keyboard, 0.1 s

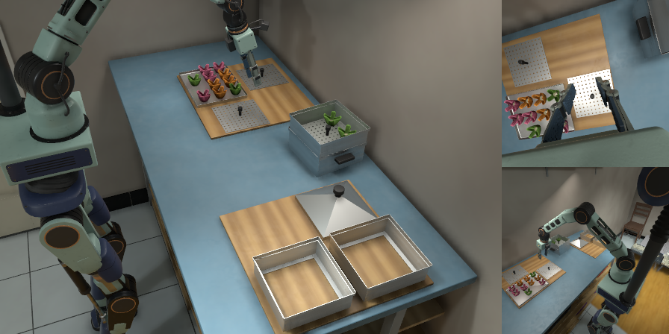R 11 814 1422, 25 96 12, 40 1 -92, 49. Base. Camera 1822, 0 65 76, 100 0 0

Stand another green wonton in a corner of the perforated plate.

> a18 f5 w15 j1
